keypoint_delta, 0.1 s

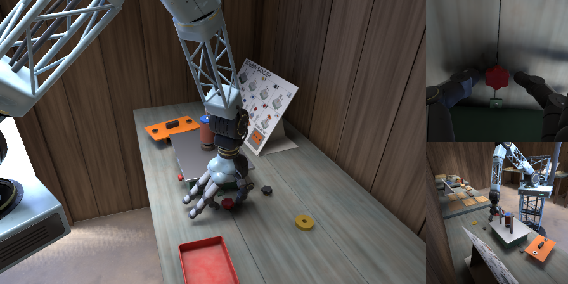R 40 637 704, 1 100 0, -96 1 -29, 52, tips 0 -39 176, 30 120 161, 0 37 178, -30 123 158. Camera 663, 0 52 86, 100 1 0

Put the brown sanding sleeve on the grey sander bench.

R500500500504500501496500499t500500500i500505496m500500500r500501499
